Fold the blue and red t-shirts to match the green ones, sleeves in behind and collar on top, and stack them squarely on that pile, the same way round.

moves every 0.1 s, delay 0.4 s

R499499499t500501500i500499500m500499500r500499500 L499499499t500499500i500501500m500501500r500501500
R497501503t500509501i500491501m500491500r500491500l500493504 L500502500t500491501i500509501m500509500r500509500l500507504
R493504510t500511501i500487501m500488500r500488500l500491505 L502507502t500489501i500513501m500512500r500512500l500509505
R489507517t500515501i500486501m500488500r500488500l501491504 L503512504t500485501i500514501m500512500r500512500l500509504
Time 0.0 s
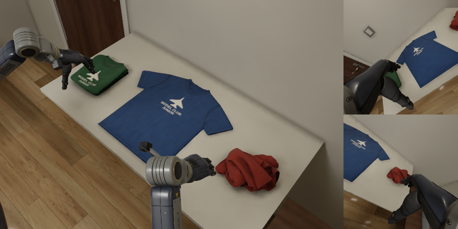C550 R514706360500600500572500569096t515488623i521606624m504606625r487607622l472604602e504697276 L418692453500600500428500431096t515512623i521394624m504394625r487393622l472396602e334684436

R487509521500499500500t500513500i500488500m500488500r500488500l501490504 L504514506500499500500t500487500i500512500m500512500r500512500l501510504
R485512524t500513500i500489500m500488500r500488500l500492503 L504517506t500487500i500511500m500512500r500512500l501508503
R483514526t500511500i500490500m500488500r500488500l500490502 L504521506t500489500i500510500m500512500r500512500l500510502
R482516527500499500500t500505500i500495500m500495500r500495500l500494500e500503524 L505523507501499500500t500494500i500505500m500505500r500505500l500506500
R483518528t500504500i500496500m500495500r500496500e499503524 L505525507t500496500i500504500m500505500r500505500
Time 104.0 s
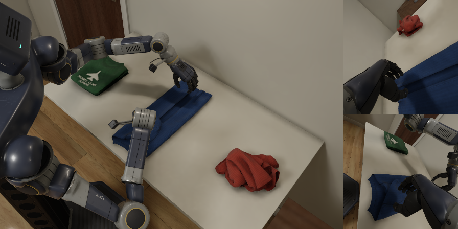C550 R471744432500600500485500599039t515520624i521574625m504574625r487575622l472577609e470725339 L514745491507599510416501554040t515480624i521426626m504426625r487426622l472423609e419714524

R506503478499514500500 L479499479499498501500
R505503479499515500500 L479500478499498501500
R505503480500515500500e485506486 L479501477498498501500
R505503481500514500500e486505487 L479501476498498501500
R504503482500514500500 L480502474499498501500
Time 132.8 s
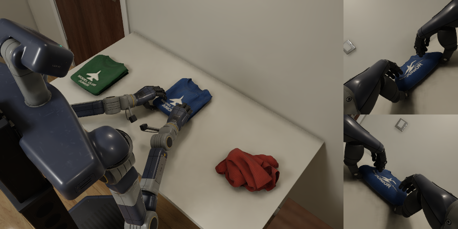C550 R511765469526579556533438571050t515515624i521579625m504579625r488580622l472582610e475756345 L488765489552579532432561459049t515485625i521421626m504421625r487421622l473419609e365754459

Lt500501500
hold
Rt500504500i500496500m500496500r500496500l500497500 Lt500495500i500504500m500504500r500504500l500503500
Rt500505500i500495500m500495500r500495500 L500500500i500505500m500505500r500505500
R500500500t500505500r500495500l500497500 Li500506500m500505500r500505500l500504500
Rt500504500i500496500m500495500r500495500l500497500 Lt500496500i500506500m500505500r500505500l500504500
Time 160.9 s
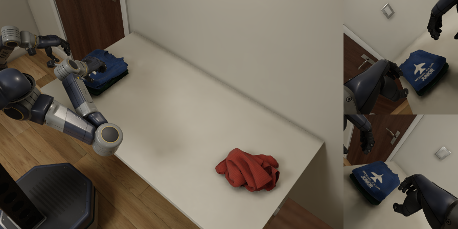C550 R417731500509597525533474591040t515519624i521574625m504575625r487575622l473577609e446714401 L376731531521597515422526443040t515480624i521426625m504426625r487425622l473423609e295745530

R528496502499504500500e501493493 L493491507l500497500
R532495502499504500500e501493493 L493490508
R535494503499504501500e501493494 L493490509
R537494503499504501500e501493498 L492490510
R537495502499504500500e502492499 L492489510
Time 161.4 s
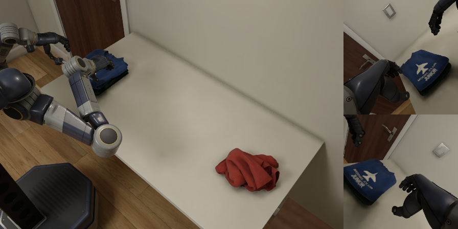C550 R426730501508597523536476590057t515511624i521583625m504582625r487583622l473586609e447711398 L374729534521597515422526443057t515489624i521417625m504417625r487417622l473416609e294744531

R537494503499504500500 L492489510
R537494503499504500500 L492489510
R536494503499504500500 L492489510
R537494503499505501500 L492489509
R537494503499505501500e505489507 L491489509
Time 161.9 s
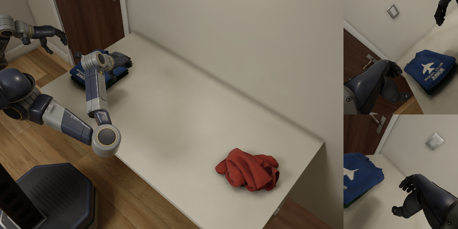C550 R446728502509598520543478588057t515511624i521583625m504583625r487583622l473586609e447707395 L371723539521597515422526443058t515489624i521417625m504417625r487417622l473414609e293740535

R537495503499504500500 L491489510
R537495503498504500500 L492489510
R537494503499505500500 L492489510
R536493503499505500500 L492489510
R534494503499504500500 L492489509
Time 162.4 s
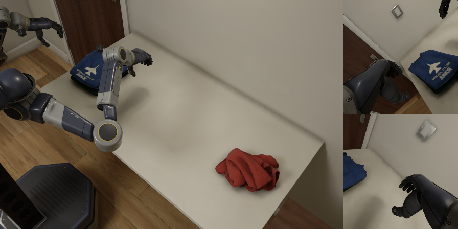C550 R468725504508598517551481584057t515511624i521583625m504583625r487583622l473586609e449703398 L367717545521597515422526443058t515489624i521417625m504417625r487417622l473414609e291737539

R533495502499503500500e504490513 L493490508
R529495502499503500500 L493491507
R526495501499503500500 L494492507
R521496502500503500500 L495494506e494493505
R516497501500503500500 L496495504e491492505
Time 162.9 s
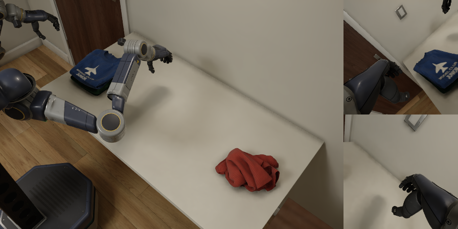C550 R489722506509599513557484580057t515511624i521583625m504583625r487583622l473586609e452698404 L363711550521597515422526443058t515489624i521417625m504417625r487417622l473414609e290733542

R508498500 L497497502
R502498500500500499500
hold
hold
hold
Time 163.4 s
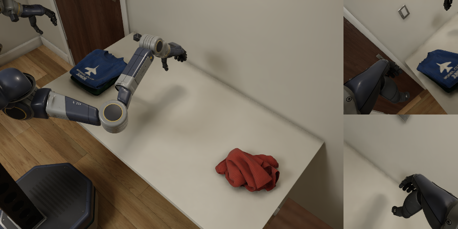C550 R503720507508599511562486577057t515511624i521583625m504583625r487583622l473586609e454695410 L361708554521597515422526443058t515489624i521417625m504417625r487417622l473414609e287729544

hold
R498499499
hold
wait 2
R499499500 B500498500
B498493499
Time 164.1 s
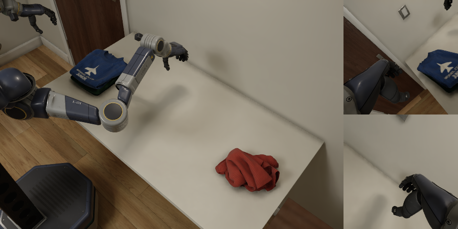C550 R503720507509599511562486577057t515511624i521583625m504583625r487583622l473586609e454694411 L360708554521597515422526443058t515489624i521417625m504417625r487417622l473414609e286728544

B496485498
B495477497
B493469496
B491462495
B489456494
B488451494
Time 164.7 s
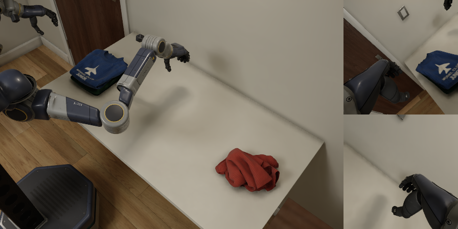C550 R506720503509599511562486577057t515511624i521583625m504583625r487583622l473586609e455694408 L363708551521597515422526443058t515489624i521417625m504417625r487417622l473414609e289728542

L499499498 B487446493
B487442493
B486439492
B485436491
B484434491
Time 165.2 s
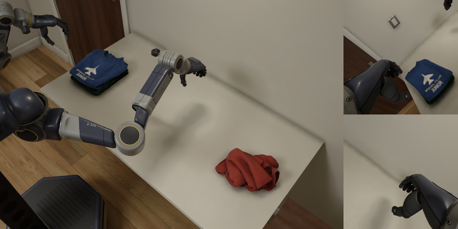C550 R522720479509599511564486576057t515511624i521583625m504583625r487583622l473586609e469694387 L381708531521597515421526445058t515489624i521417625m504417625r487417622l473414609e305728525

B484433492
B484433492
B484435491
B485437491
B486440492
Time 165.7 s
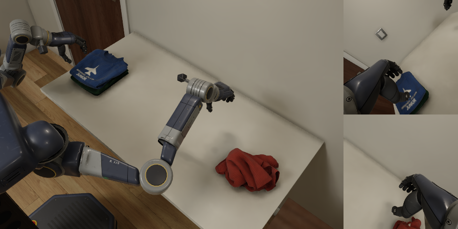C550 R546720444509599511566486574057t515511624i521583625m504583625r487583622l473586609e489694355 L406708500522597514419526448058t515489624i521417625m504417625r487417622l473414609e329728497

B486444493
B487448493
B489453494
B491460495
B492467496
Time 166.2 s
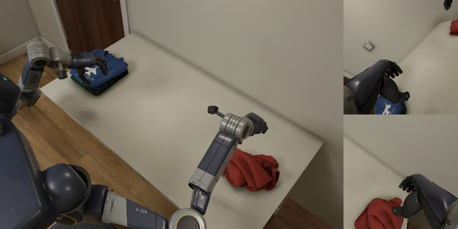C550 R569720408510599510569486571057t515511624i521583625m504583625r487583622l473586609e509694320 L430707468522597513417526450058t515489624i521417625m504417625r487417622l473414609e354728468

B494473496
B495480497
B497489499
hold
hold
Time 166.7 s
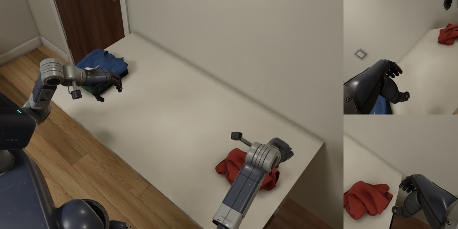C550 R583720384510599510570486570057t515511624i521583625m504583625r487583622l473586609e521694296 L446707447522597513416526452058t515489624i521417625m504417625r487417622l473414609e370729447

hold
hold
hold
hold
hold
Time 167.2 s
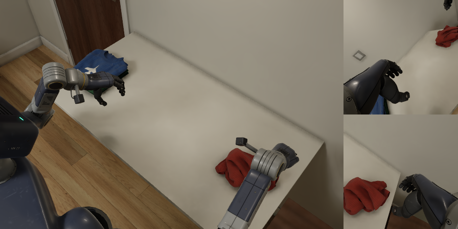C550 R584720381510599510570486570057t515511624i521583625m504583625r487583622l473586609e524694291 L448708444523597513416526452058t515489624i521417625m504417625r487417622l473414609e373729442

hold
hold
B504497500
R499499499 B515491500
B528482500
